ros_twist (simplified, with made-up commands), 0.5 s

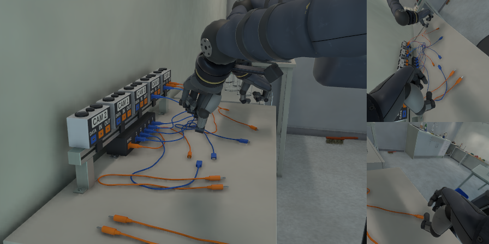R 296 -209 92, 11 -25 -96, -84 -54 5, 9, tips 17 30 107, 18 64 108, 6 43 75, -10 40 67, -22 39 60. L 365 261 150, 27 5 -96, -21 98 -1, 11, tips 17 -28 106, 17 -66 108, 7 -44 74, -10 -40 66, -21 -39 60. Base. Camera 198 952 397, 26 -91 -31, -96 -28 1

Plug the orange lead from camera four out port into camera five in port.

right_twist: {linear: {x: -0.021, y: -0.007, z: -0.117}, angular: {x: -0.10, y: -0.08, z: 0.32}}
right_gripper: {position: 0.008}
right_thumb: {thumb_x: 0.000, thumb_y: 0.000, thumb_z: 0.000}
right_index: {index_x: 0.000, index_y: 0.000, index_z: 0.000}
right_middle: {middle_x: 0.000, middle_y: 0.000, middle_z: 0.000}
right_ring: {ring_x: 0.000, ring_y: 0.000, ring_z: 0.000}
right_little: {little_x: 0.000, little_y: 0.000, little_z: 0.000}
left_twist: {linear: {x: -0.013, y: 0.022, z: -0.001}, angular: {x: 0.03, y: -0.12, z: -0.29}}
left_gripper: {position: 0.011}
left_thumb: {thumb_x: 0.000, thumb_y: 0.000, thumb_z: 0.000}
left_index: {index_x: 0.000, index_y: 0.000, index_z: 0.000}
left_middle: {middle_x: 0.000, middle_y: 0.000, middle_z: 0.000}
left_ring: {ring_x: 0.000, ring_y: 0.000, ring_z: 0.000}
left_little: {little_x: 0.000, little_y: 0.000, little_z: 0.000}
cmd_vel: {linear: {x: 0.000, y: 0.000}, angular: {z: 0.000}}
